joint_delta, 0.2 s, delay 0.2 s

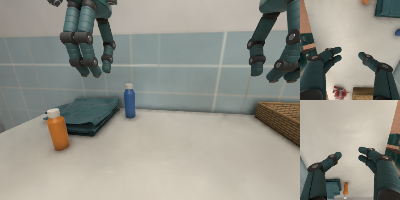R joints 94 58 -63 103 100 -99 -113, 442 -153 266, 1 -1 -100, -100 0 -1, 41, tips 0 -30 146, 12 29 147, -12 29 147. L joints 94 57 -62 103 -80 101 67, 438 145 268, 0 1 -100, 100 -1 0, 41, tips 0 30 145, 12 -29 147, -12 -29 147. Torso joints 483. Base. Head 8 18. Camera 200 13 282, 94 13 -31, 14 -99 0

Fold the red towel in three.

R500500500499500500499501t500500500i500500500m500500500 L500499500499500500500501t500500500i500499500m500500500 B488429499 E501500
